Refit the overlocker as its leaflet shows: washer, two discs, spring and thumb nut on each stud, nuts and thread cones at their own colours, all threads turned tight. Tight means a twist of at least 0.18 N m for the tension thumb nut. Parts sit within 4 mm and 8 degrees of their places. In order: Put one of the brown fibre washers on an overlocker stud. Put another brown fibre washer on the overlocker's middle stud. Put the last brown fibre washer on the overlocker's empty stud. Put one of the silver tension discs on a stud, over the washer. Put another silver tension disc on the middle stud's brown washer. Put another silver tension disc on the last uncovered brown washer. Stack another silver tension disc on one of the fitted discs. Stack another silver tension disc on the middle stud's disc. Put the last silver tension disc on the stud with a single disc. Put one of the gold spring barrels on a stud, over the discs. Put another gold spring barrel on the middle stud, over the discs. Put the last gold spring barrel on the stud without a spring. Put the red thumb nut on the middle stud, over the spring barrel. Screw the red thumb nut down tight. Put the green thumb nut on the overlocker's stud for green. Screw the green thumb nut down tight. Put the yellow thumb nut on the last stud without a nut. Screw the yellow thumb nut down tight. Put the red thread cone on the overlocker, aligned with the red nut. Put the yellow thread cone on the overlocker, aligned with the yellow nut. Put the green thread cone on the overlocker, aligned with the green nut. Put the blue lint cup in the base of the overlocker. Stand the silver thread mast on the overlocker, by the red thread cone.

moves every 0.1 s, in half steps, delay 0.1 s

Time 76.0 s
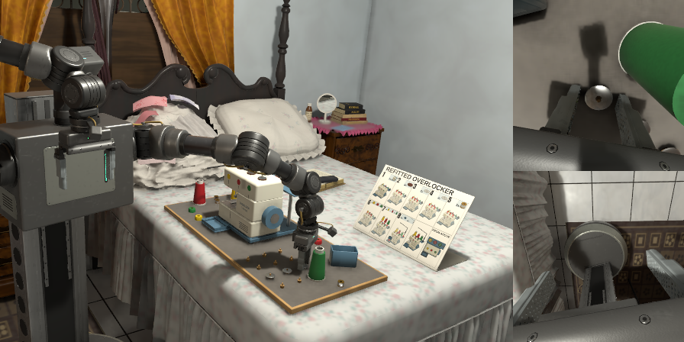C518 R405607534500600500431500427110e338525523 L554707633500600500457500410042e502605618

L500502500500500500460
L500502500500500500470
L500498500
L500482500
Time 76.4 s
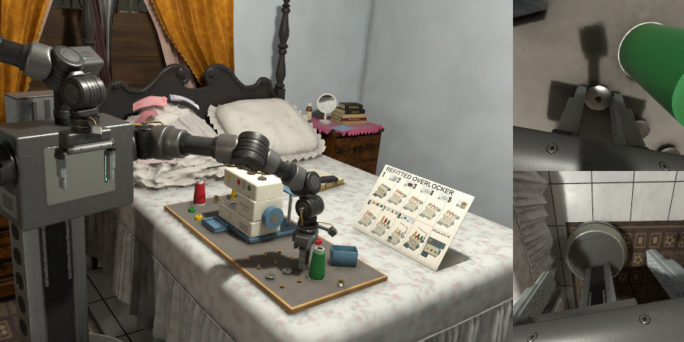C518 R405607534500600500431500427110e338525523 L554706633500600500457500410029e502605618

L500460500
L500430500
L498406499
L497392501
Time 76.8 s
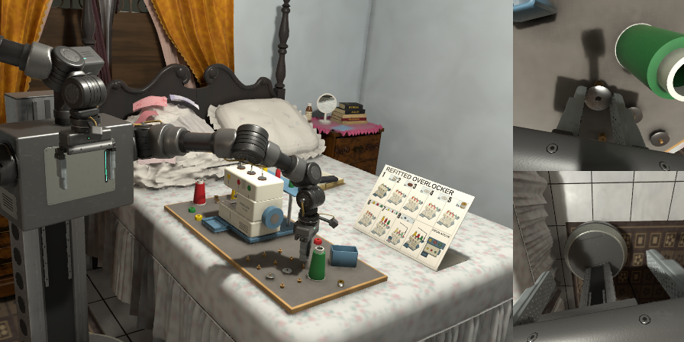C518 R405607534500600500431500427110e338525523 L554696633501600500457500410029e501599617

L497388505
L492388512
L486392520e474414514
L479396531
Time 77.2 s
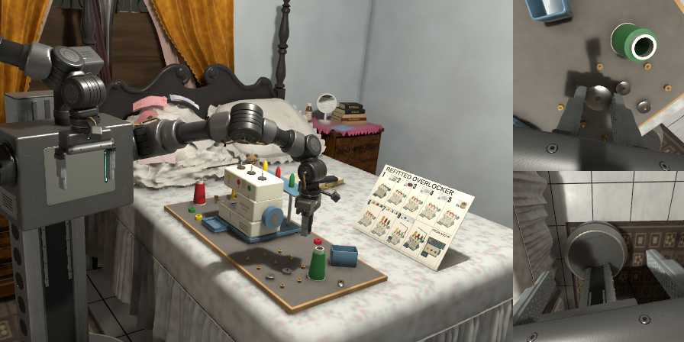C518 R405607534500600500431500427110e338525523 L552671635501600500457500410029e496579617

L471402543
L462412556
L454424568
L448440576
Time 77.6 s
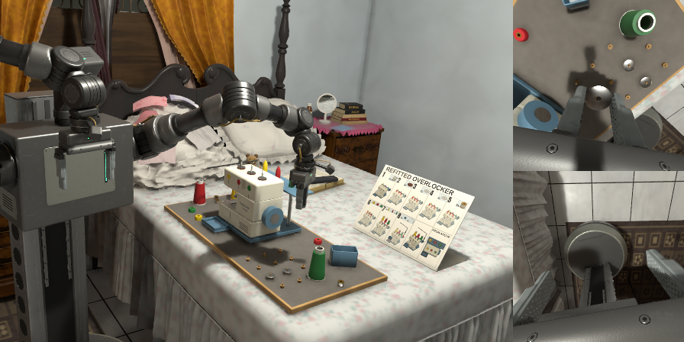C518 R405607534500600500431500427110e338525523 L545652646501600499457500410029e490565620

L443450582
L440460587
L438466591
L437470592e489468531
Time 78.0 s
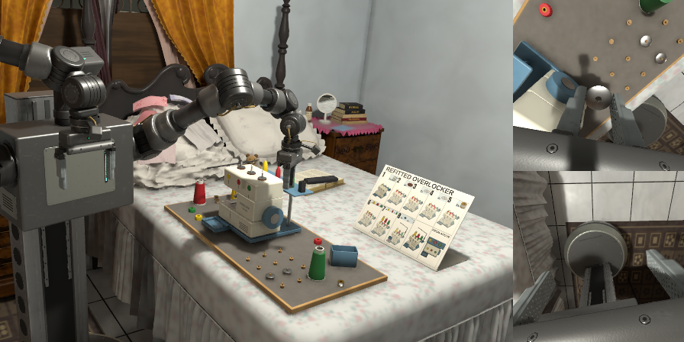C518 R405607534500600500431500427110e338525523 L535644660501600499457500410029e487559622

L439472592e490468536
L438472594e492470540
L437472592e492474543
L437472592e492474548
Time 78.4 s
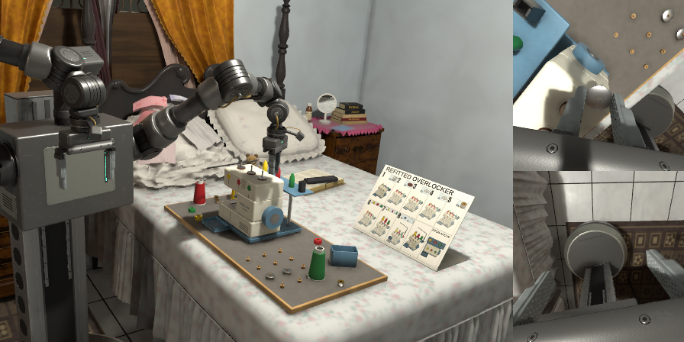C518 R405607534500600500431500427110e338525522 L521637681501600499457500410029e485552631

L437472592
L437470592
L437472592
L439472592
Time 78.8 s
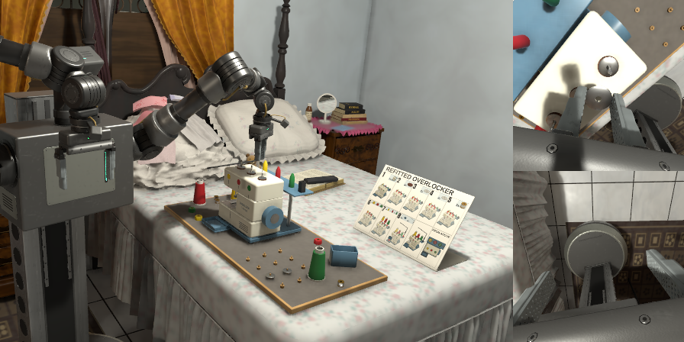C518 R405607534500600500431500427110e338525522 L508630700501600499457500410029e483548643

L439472589
L439478589
L443492582
L464520553
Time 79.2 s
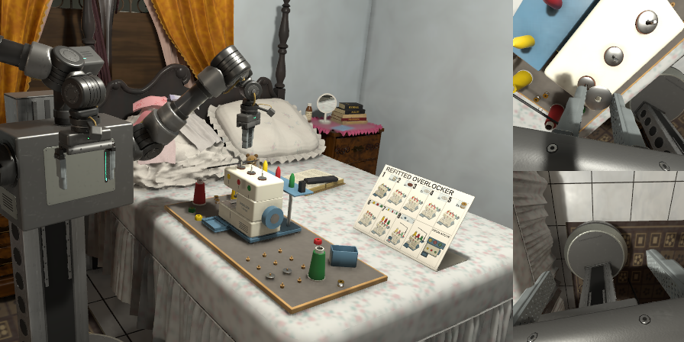C518 R405607534500600500431500427110e338525522 L496626717500600499457500410029e482545656

L486540520
L500536500
L502516497
hold
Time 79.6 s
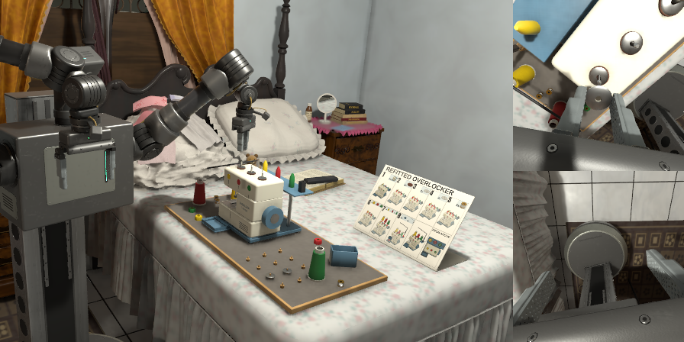C518 R406607533500600500431500427110e338525522 L495632720500600500457500410029e484548659

hold
hold
L501530498
L501556498
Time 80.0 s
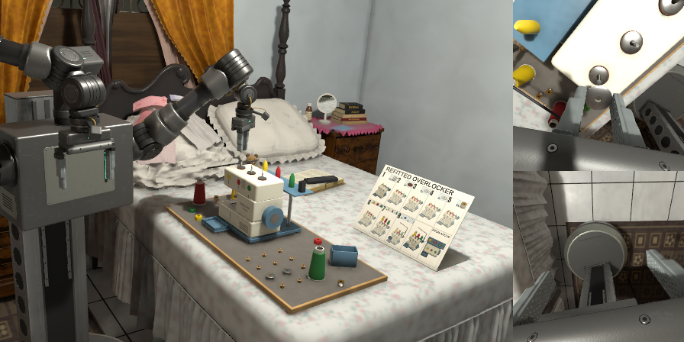C518 R405607534500600500431500427110e338525522 L494632720500600500457500410029e484548659

L500566500e522528507
L499558502
L498548499
L498540499
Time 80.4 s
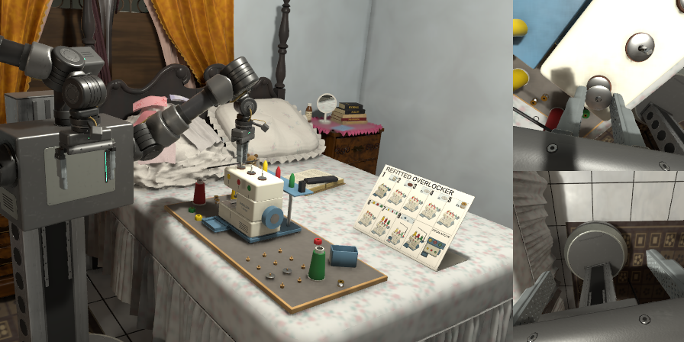C518 R405607534500600500431500427110e338525523 L494645720500600500457500410029e490555661

L500526500
L500512500
hold
hold
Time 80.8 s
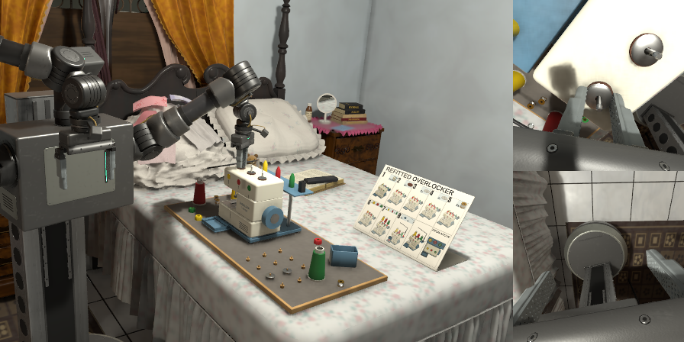C518 R405607534500600500431500427110e338525523 L494648720500600500457500410028e491557661

hold
hold
L500502500500500500515
hold
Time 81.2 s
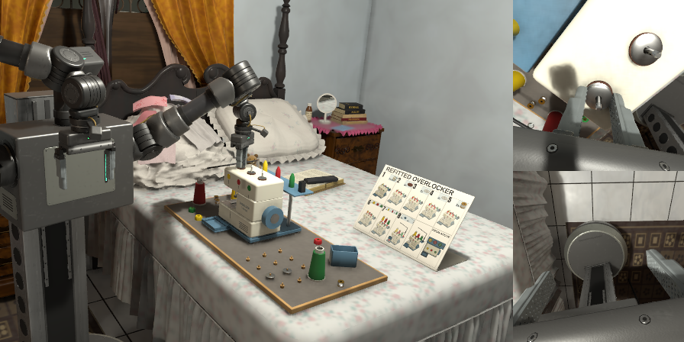C518 R405607534500600500431500427110e338525523 L494648720500600500457500410034e491557661

hold
hold
L500490500
L500468500
L503440495
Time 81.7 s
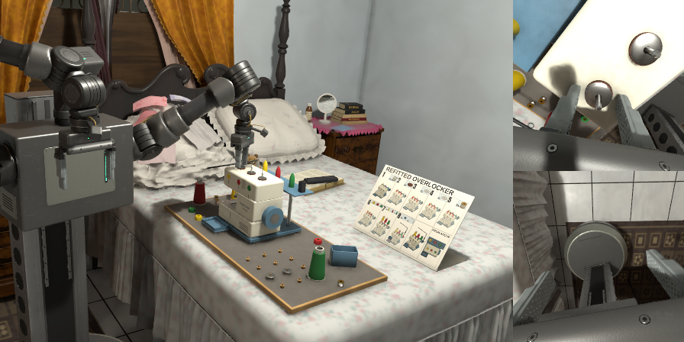C518 R405607534500600500431500427110e338525523 L494647720500600500457500410043e491557661

L503412488
L514412466
L527436436
L540474413
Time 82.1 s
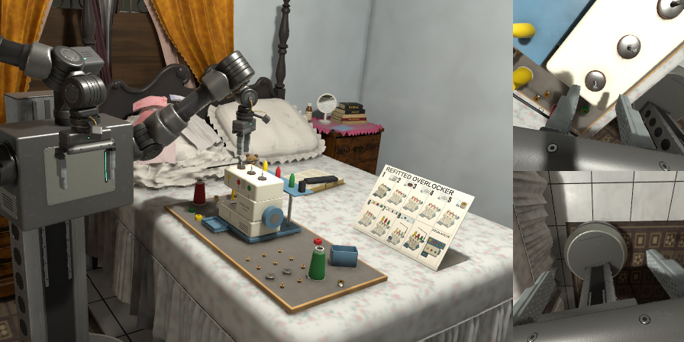C518 R405607534500600500431500427110e338525523 L495632717500600500457500410043e484548656

L546506401
L548526397e497508420
L548532397
L546532398
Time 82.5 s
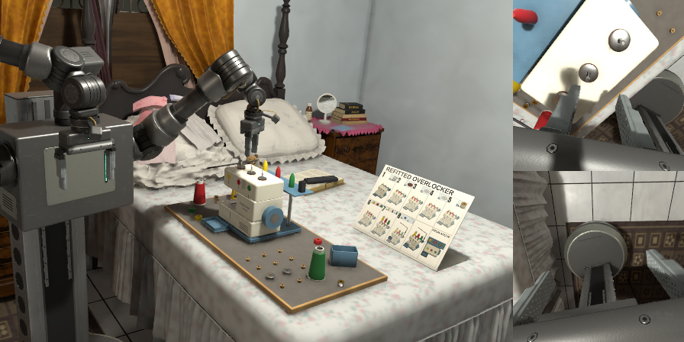C518 R405607534500600500431500427110e338525523 L505631696500600500457500410043e483549636

L543534398
L546534398
L547534399
L546532401
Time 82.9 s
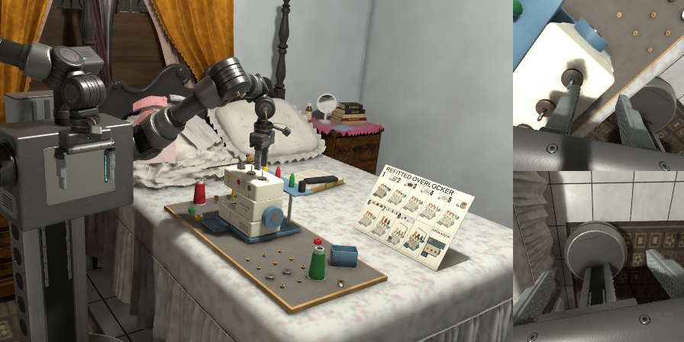C518 R405607534500600500431500427110e338525523 L515637675500600500457500410043e483554622

L545532400
L546532398e488516453
L546532398e489516459
L547534399e492518463
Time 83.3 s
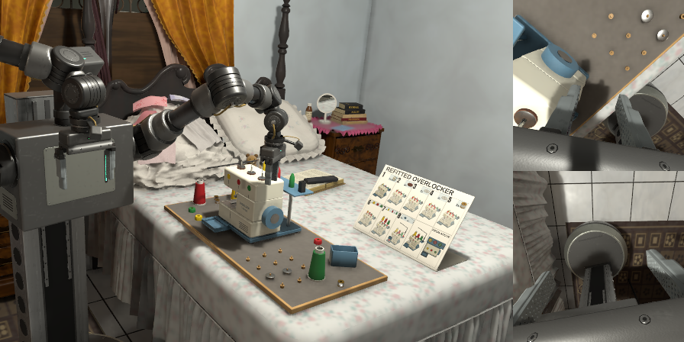C518 R405607534500600500431500427110e338525523 L523643658500600500457500410043e481558613

L546534401
L544540404
L542552407
L537570421
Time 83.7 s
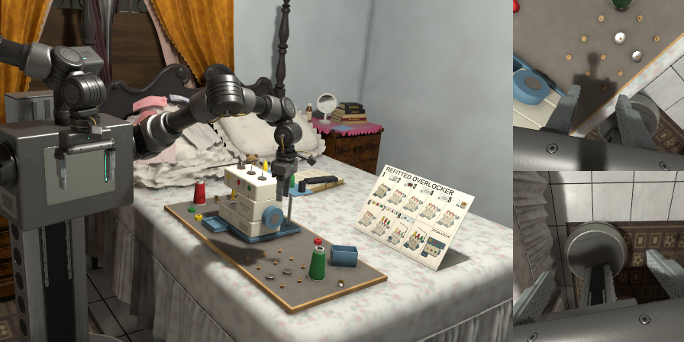C518 R405607534500600500431500427110e338525523 L532650637500600500457500410043e481563606

L530590438
L520604460
L511614481
L503614495
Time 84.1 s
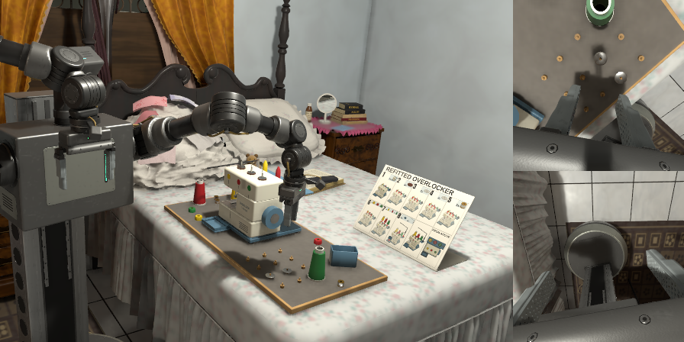C518 R405607534500600500431500427110e338525522 L539669623500600500457500410043e486579600

L502614501
L501604503
L499586502e514550500
L500554500
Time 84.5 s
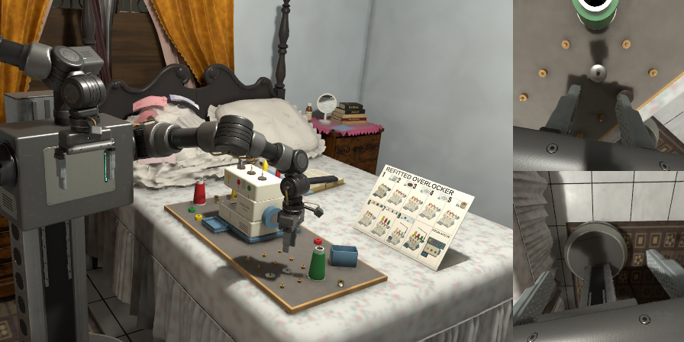C518 R405607534500600500431500427110e338525522 L539688623500600500457500410043e490591599

L500524500
L500506500
hold
hold
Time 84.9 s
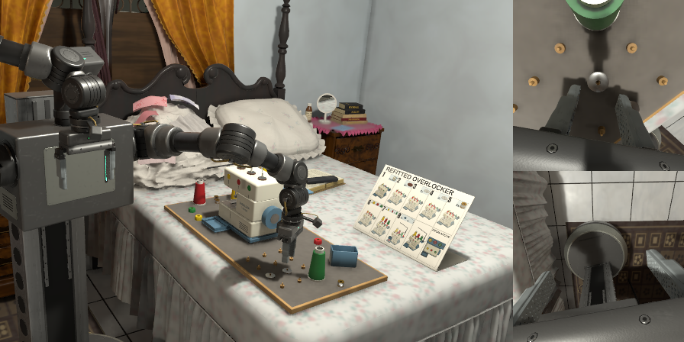C518 R405607534500600500431500427110e338525523 L539695623500600500457500410043e491595600

L502528501
L502552501
L502562501
L503550499
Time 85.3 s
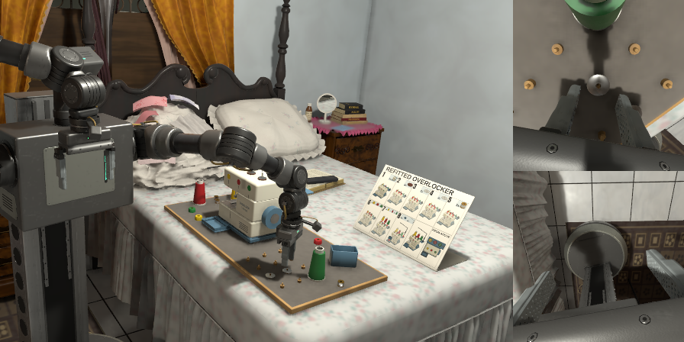C518 R405607534500600500431500427110e338525523 L539702623500600500457500410043e493601600

L500530500
hold
hold
L500502500500500500460
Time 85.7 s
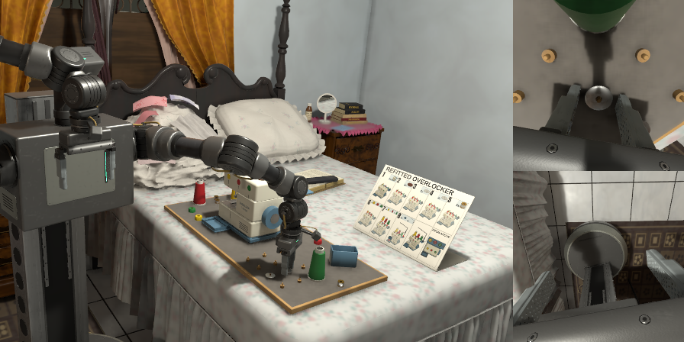C518 R405607534500600500431500427110e338525523 L539707623500600500457500410043e493603601

L500502500500500500460
L500502500500500500460
hold
L500498500
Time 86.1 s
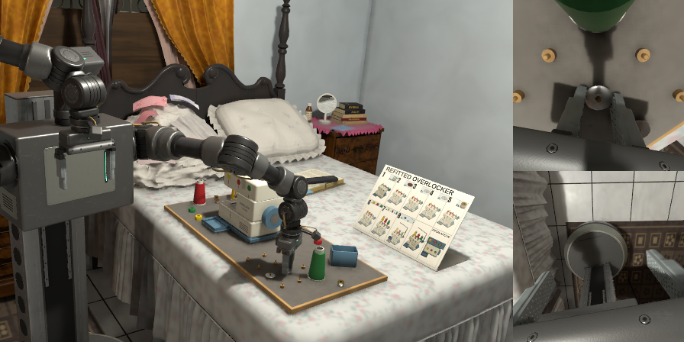C518 R405607534500600500431500427110e338525523 L539707623500600500457500410029e493603600

L500482500
L500460500
L500432500
L500408500
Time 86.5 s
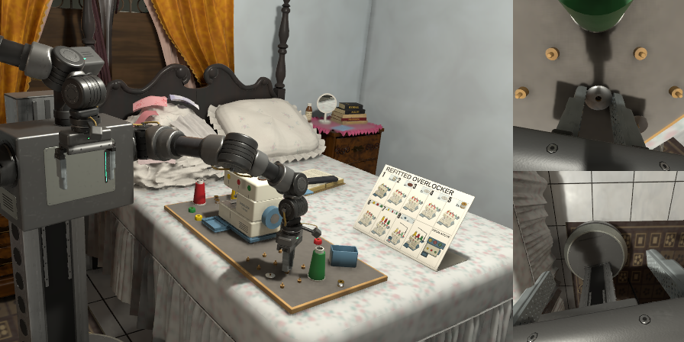C518 R405607534500600500431500427110e338525523 L539701623500600500457500410029e492598600

L497394505
L494392513e478412507
L489394524
L486398534
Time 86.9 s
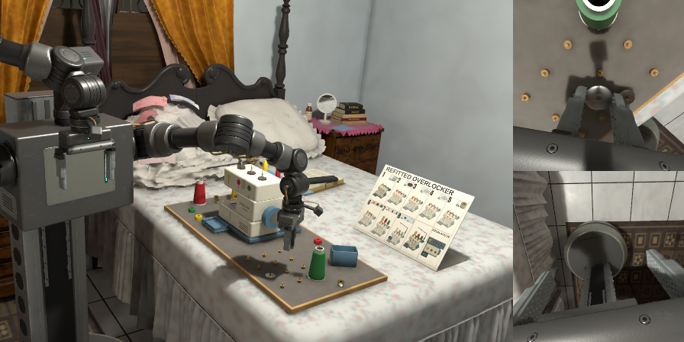C518 R405607533500600500431500427110e338525523 L539680625501600500457500410029e488582601

L479404549
L475412558
L470422572
L466432581
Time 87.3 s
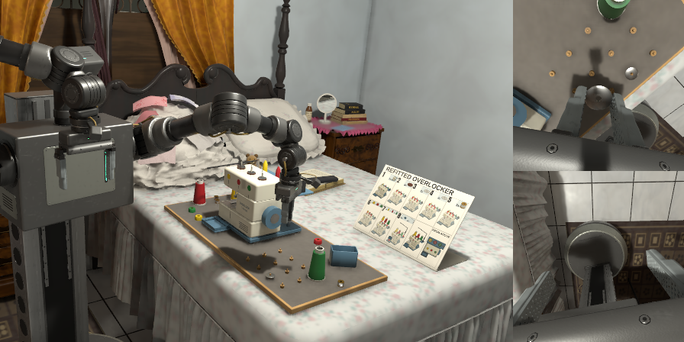C518 R405607534500600500431500427110e338525522 L534661635501600500457500410029e484569605

L463446589
L461454592e496458541
L460460594e498460545
L459462595
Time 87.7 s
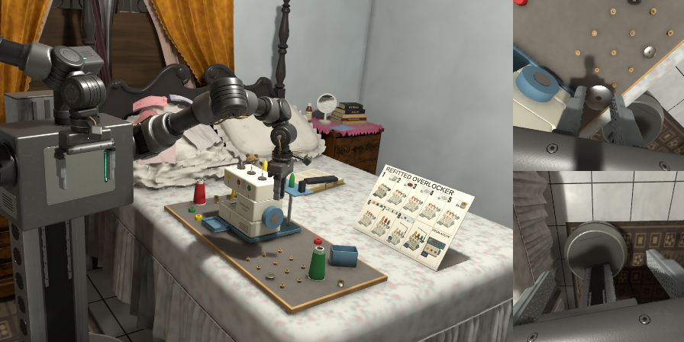C518 R405607534500600500431500427110e338525522 L528650650501600499457500410029e484563610

L459464598
L459464598
L459464595
L458464597
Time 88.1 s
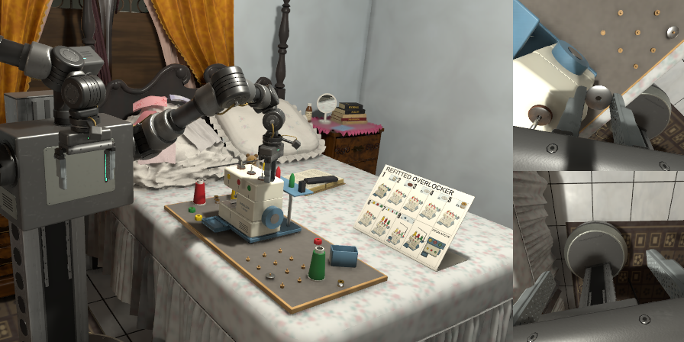C518 R405607534500600500431500427110e338525522 L520642670500600499457500410029e484557621

L458464597
L459464595
L461464597e490468571
L461468592
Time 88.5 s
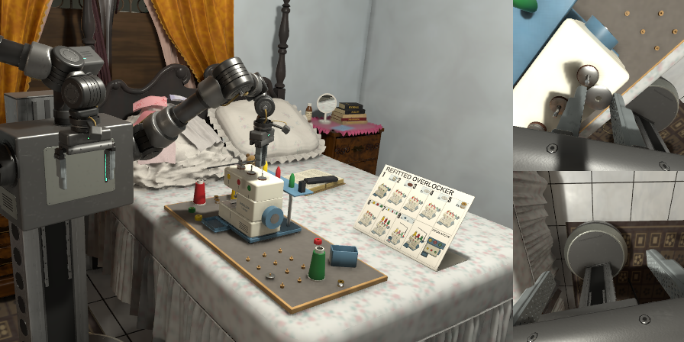C518 R405607534500600500431500427110e338525522 L511634689500600499457500410029e485552634

L467486572
L480504547
L491510523
hold
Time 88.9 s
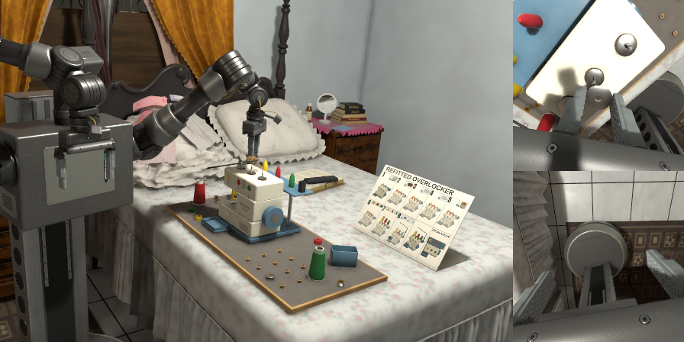C518 R405607534500600500431500427110e338525522 L505631704500600499457499410029e484548645

hold
hold
hold
hold
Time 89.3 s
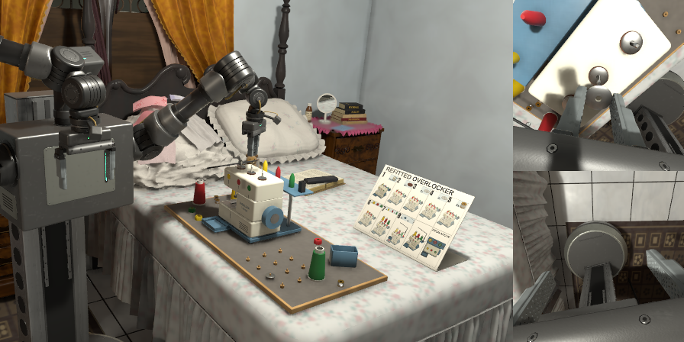C518 R405607534500600500431500427110e338525523 L504631705500600500457500410029e485549646

L501530498
L501556498
L500566500
L500558500
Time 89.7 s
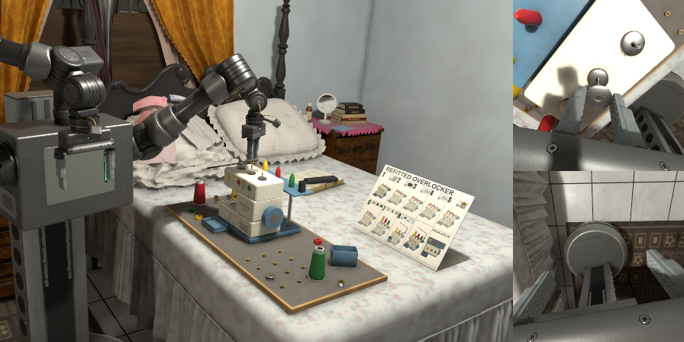C518 R405607534500600500431500427110e338525523 L504638705500600500457500410029e489554646

L500550500
L498542499
L497526501
L500512500
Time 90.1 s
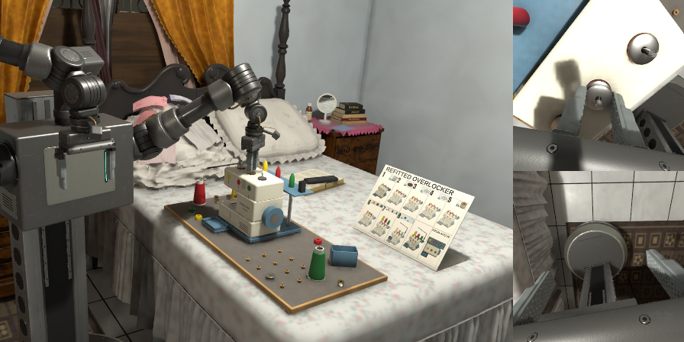C518 R405607534500600500431500427110e338525523 L504647705500600500457500410029e492558647

hold
hold
hold
L500502500500500500515
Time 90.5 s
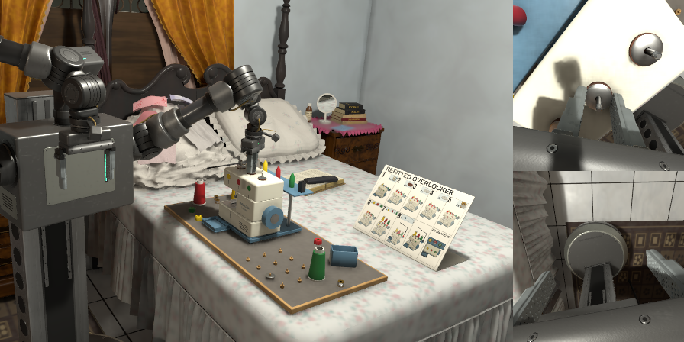C518 R405607534500600500431500427110e338525523 L504648705500600500457500410029e493559647

hold
hold
hold
hold
hold
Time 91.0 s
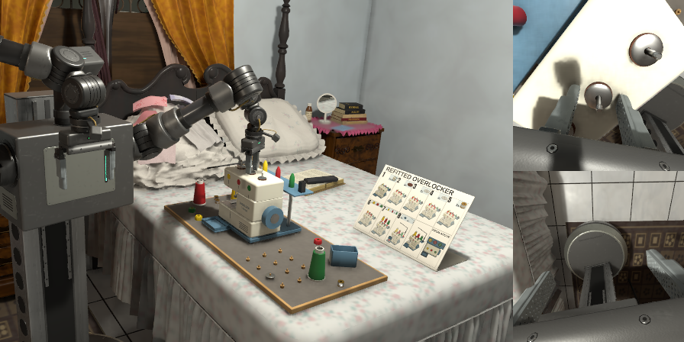C518 R405607534500600500431500427110e338525523 L504648705500600500457500410044e493559647

L500488500
L500466500
L499438494
L500412486
L507418461
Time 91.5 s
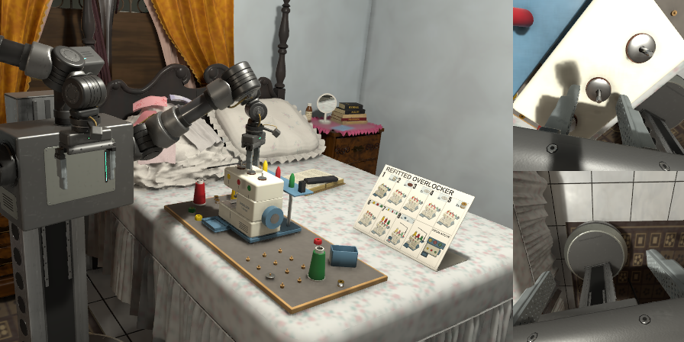C518 R405607534500600500431500427110e338525523 L505639704500600500457500410044e488552645

L515452428
L521498403e475492420
L523532392
L525548393
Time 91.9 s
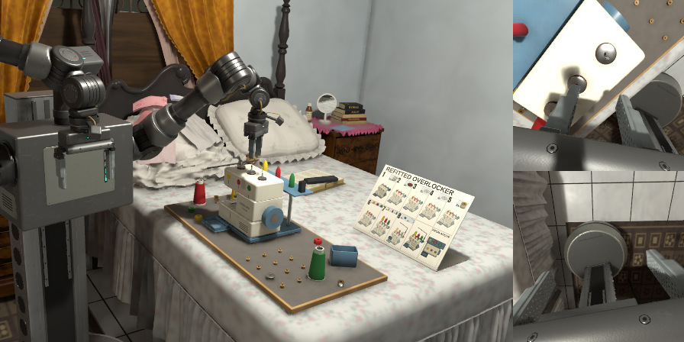C518 R405607534500600500431500427110e338525523 L507631692500600500457500410044e483549635

L522552397
L521554395
L521552395
L522552397
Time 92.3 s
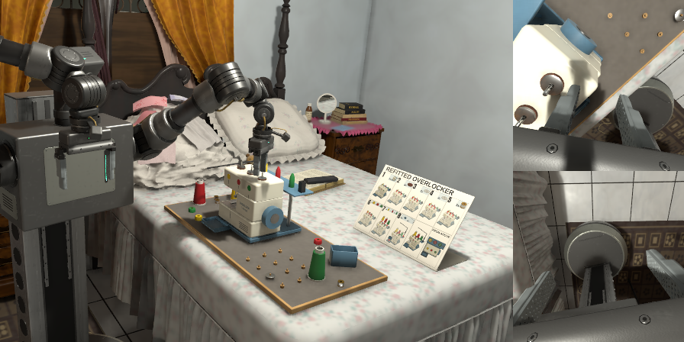C518 R405607534500600500431500427110e338525523 L512640671500600500457500410044e482556618

L522552397
L522554397
L522552397e477530441
L522552397e477528445
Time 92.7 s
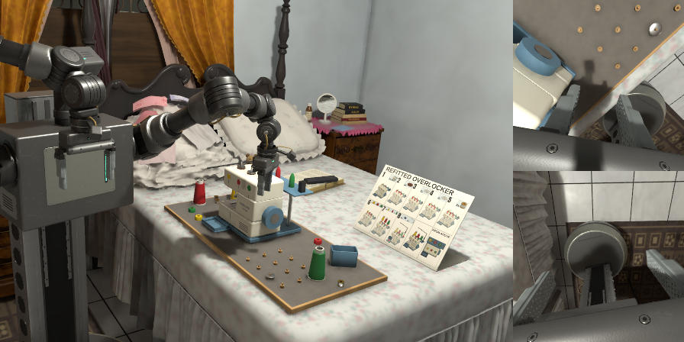C518 R405607534500600500431500427110e338525523 L517651650500600500457500410044e480564604

L522552397
L521554395
L521556398
L519568411
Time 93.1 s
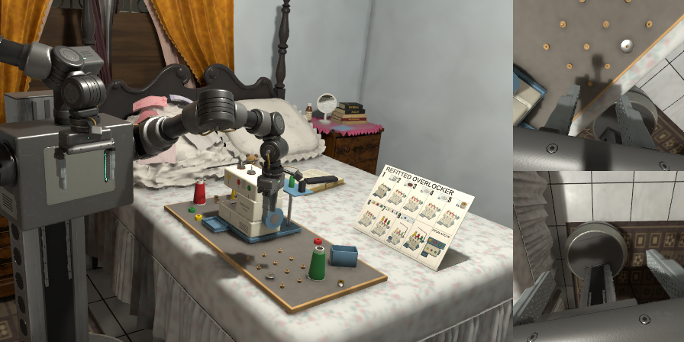C518 R405607534500600500431500427110e338525523 L522662626500600500457500410044e475573591

L517586429
L512604455
L505614479
L502606497e521562497
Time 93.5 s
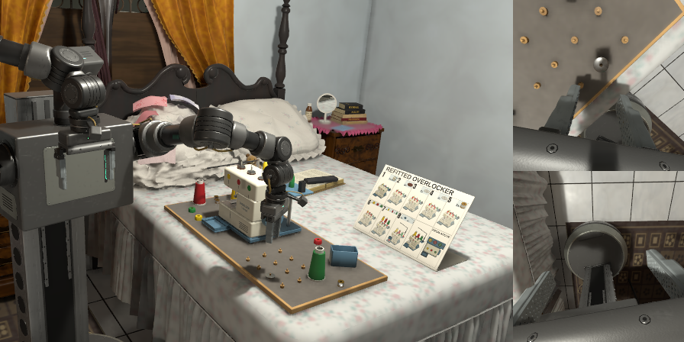C518 R405607533500600500431500427110e338525523 L524680613500600500457500410044e477588586

L501584503e516552499
L501554503e508534498
L499526502e503514499
hold
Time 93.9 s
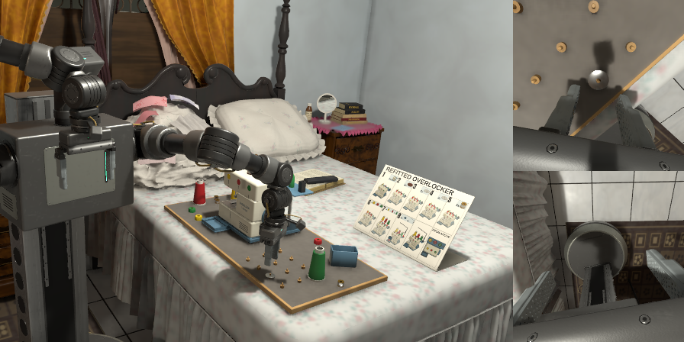C518 R405607534500600500431500427110e338525523 L525695613500600500457500410044e479595586

hold
hold
L503528499
L503554499
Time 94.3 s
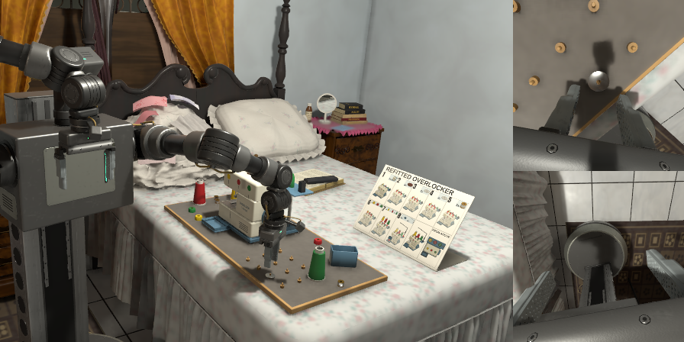C518 R405607534500600500431500427110e338525523 L525695613500600500457500410044e480597586

L502562501
L502550501
L500530500
hold
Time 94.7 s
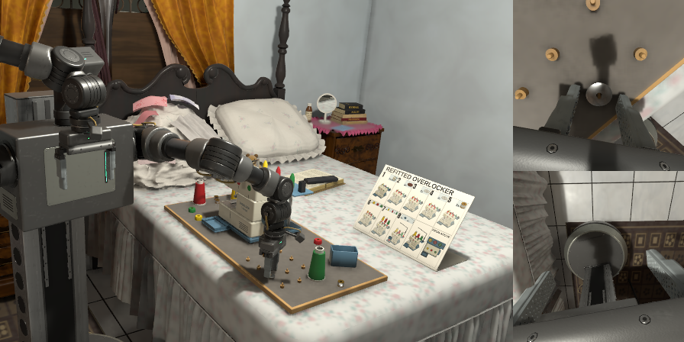C518 R405607534500600500431500427110e338525523 L525705613500600500457500410044e481603586

hold
L500500500500500500460
L500502500500500500460
L500502500500500500460
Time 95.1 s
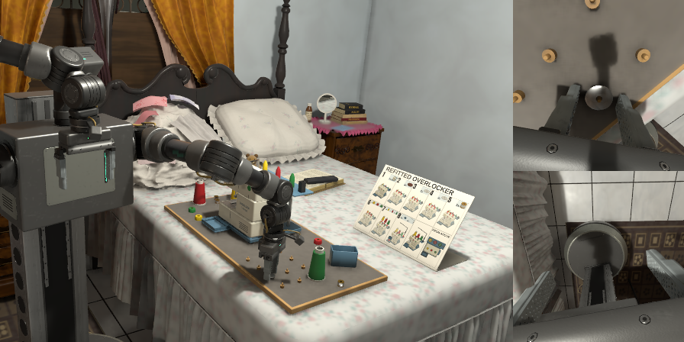C518 R405607534500600500431500427110e338525523 L525707613500600500457500410044e482604586

L500502500500500500462
hold
hold
L500498500
L500482500
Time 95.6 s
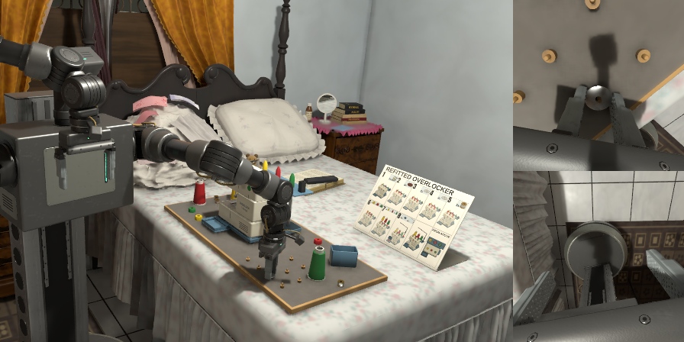C518 R405607534500600500431500427110e338525523 L525706613500600500457500410029e482604586

L499460502
L499432509
L497410522
L494408544e498424518
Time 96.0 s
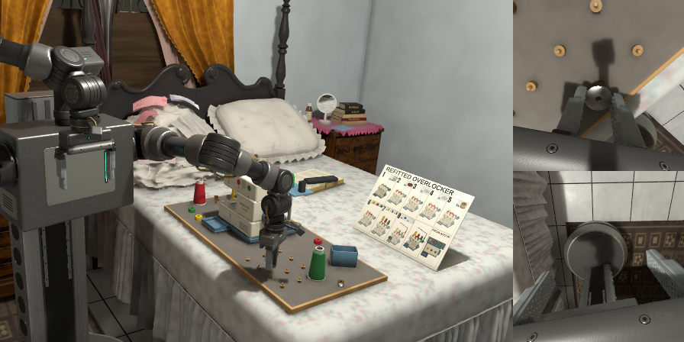C518 R405607533500600500431500427110e338525523 L525696614500600500457500410029e480599586

L491416566e505428528
L488424581
L489426587
L488430589
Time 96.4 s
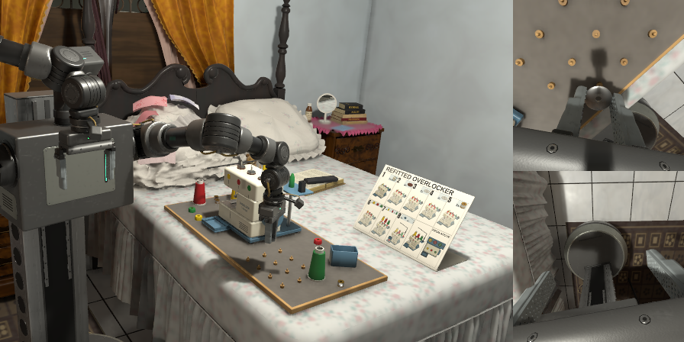C518 R405607534500600500431500427110e338525523 L523677630500600499457500410029e482583593

L488430589
L488430589
L489430590
L489430590
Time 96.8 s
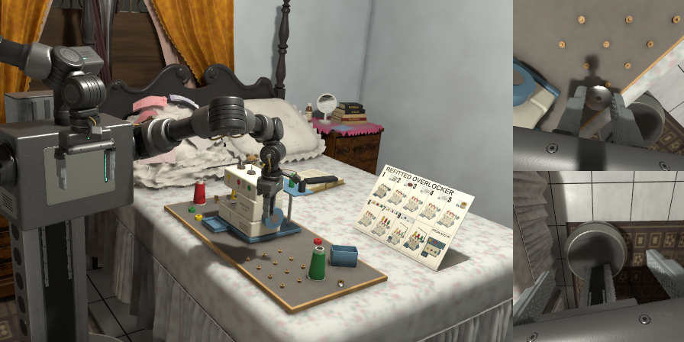C518 R405607534500600500431500427110e338525522 L521664646500600500457500410029e484575600

L488430589
L488430589e502442564
L488430589e500442568
L488430589e497446568
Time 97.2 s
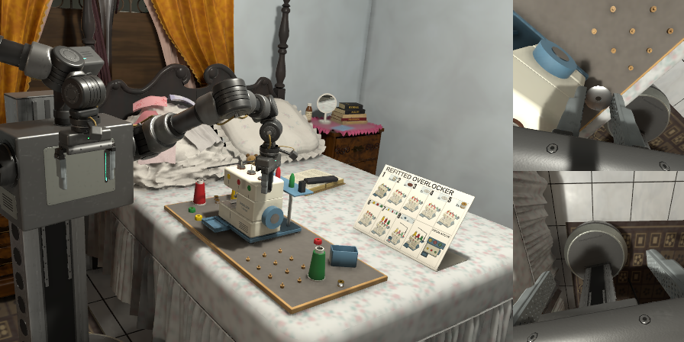C518 R405607534500600500431500427110e338525522 L518650664500600499457500410029e486565612

L489432590e487438576
L488432589e476432581
L490434585e477442576
L490458568e488466557
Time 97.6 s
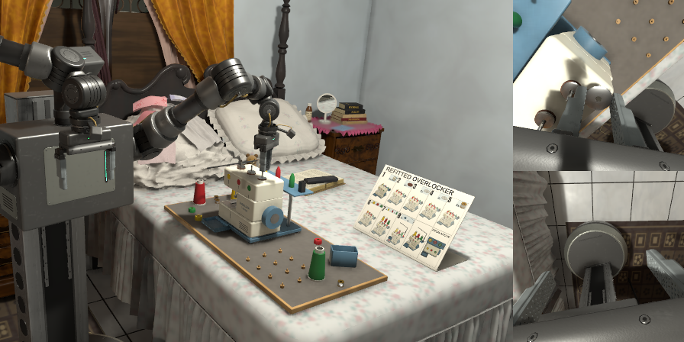C518 R405607534500600500431500427110e338525522 L516635682500600500457500410029e484553628

L493486546
L499502523
L502502508
L500502500
